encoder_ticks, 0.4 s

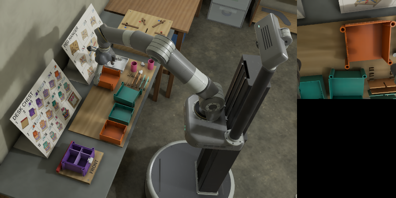R joints -3 42 -41 88 9 72 49, 605 -262 154, -1 -1 -100, -42 -91 1, 152, tips 0 -93 176, 30 124 157, 0 91 178, -30 125 157. Torso joints 711. Base. Camera 458 1107 1608, -6 -63 -77, -100 -3 9
2018,2521,1578,3051,2152,2873,2605,152,0,-93,176,30,124,157,0,91,178,-30,125,157,711,0,0,2048

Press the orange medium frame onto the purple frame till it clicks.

2118,2558,1624,3008,2154,2865,2457,152,0,-93,176,30,124,157,0,90,178,-30,125,157,711,0,0,2048
